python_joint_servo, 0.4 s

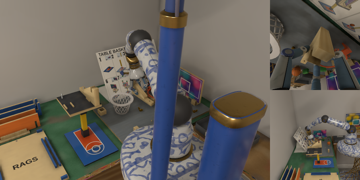R joints 7 61 -17 67 5 63 66, 580 -194 878, -20 -13 -97, 10 -99 11, 15, tips 0 -23 146, 6 10 141, -5 10 141. Torso joints 584. Base. Camera -461 493 1657, 72 -45 -53, -52 -85 1
arm.servo_j([0.119, 1.058, -0.295, 1.164, 0.084, 1.096, 1.155])
arm.gripper.move(0.015)
arm.move_thumb(0.000, -0.023, 0.146)
arm.move_index(0.006, 0.010, 0.141)
arm.move_middle(-0.005, 0.010, 0.141)
torso.move(0.584)
base.move(0.000, 0.000, 0.000)

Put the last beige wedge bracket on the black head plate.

arm.servo_j([0.118, 1.053, -0.295, 1.166, 0.081, 1.099, 1.149])
arm.gripper.move(0.013)
arm.move_thumb(0.000, 0.012, 0.125)
arm.move_index(-0.010, -0.013, 0.124)
arm.move_middle(0.009, -0.014, 0.124)
